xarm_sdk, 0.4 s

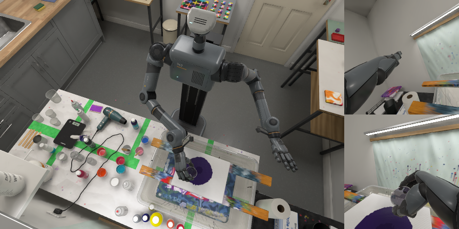R 604 216 345, 17 71 -69, 94 10 33, 47, tips 17 12 124, 26 75 125, 6 76 125, -15 73 121. L 363 612 355, 73 17 -67, -49 -55 -67, 28, tips 58 -103 74, 33 -143 97, 6 -153 101, -22 -144 97. Base. Camera 804 178 1365, -42 -18 -89, -41 91 1
right.set_servo_cartesian([604.3, 216.3, 345.0, 154.2, -40.1, 113.7])
right.set_gripper_position(417)
right.move_thumb(17.0, 12.1, 123.7)
right.move_index(26.1, 75.1, 125.0)
right.move_middle(5.6, 76.2, 125.3)
right.move_ring(-14.9, 73.4, 121.0)
left.set_servo_cartesian([362.9, 611.6, 355.2, -134.7, -18.6, -59.6])
left.set_gripper_position(251)
left.move_thumb(57.6, -103.1, 73.7)
left.move_index(33.3, -142.7, 97.0)
left.move_middle(5.6, -153.1, 101.2)
left.move_ring(-21.9, -144.2, 97.3)
base.move(0.0, 0.0, 0.0)

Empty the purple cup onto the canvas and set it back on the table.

right.set_servo_cartesian([586.6, 159.5, 356.9, 165.0, -53.6, 103.6])
right.set_gripper_position(288)
right.move_thumb(17.9, 25.4, 122.6)
right.move_index(25.1, 68.1, 124.0)
right.move_middle(5.6, 71.4, 123.9)
right.move_ring(-14.7, 72.1, 120.9)
left.set_servo_cartesian([363.0, 611.5, 355.4, -134.6, -18.6, -59.6])
left.set_gripper_position(254)
left.move_index(33.3, -143.0, 97.0)
left.move_ring(-22.0, -144.7, 96.6)
base.move(-0.1, 0.0, 0.0)
